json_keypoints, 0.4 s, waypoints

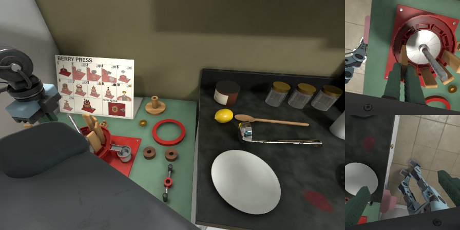R 349 -276 1261, 0 0 -100, -64 -76 -1, 110. L 210 528 1049, -1 1 -100, 91 42 -1, 8. Base. Head 33 43. Camera 123 45 1415, 61 40 -68, 54 -84 0
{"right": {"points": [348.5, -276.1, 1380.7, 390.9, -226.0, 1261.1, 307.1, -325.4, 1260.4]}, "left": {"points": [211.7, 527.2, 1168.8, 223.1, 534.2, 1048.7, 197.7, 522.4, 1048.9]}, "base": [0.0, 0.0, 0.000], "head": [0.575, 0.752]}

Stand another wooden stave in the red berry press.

{"right": {"points": [348.6, -276.7, 1380.9, 391.0, -226.5, 1261.2, 307.2, -325.9, 1260.5]}, "left": {"points": [211.0, 527.9, 1132.7, 218.8, 533.2, 1012.7, 200.7, 524.8, 1012.8]}}
